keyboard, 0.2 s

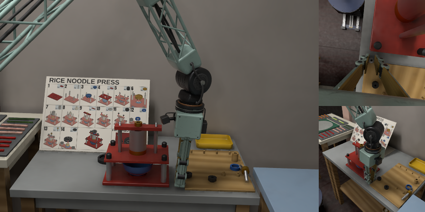R 88 615 1191, -7 100 0, 1 0 100, 21. Camera 1406, 1 30 96, 100 -3 0

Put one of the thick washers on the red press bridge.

> r15 x9
